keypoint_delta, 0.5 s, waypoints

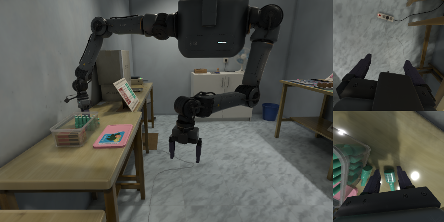R -503 382 1107, 11 99 -13, -62 17 76, 46. L 68 395 665, 0 100 0, -95 0 31, 94. Base. Camera 408, 0 29 96, 100 1 0

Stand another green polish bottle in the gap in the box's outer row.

R504393503489500493504500504 L500500500 B500500500
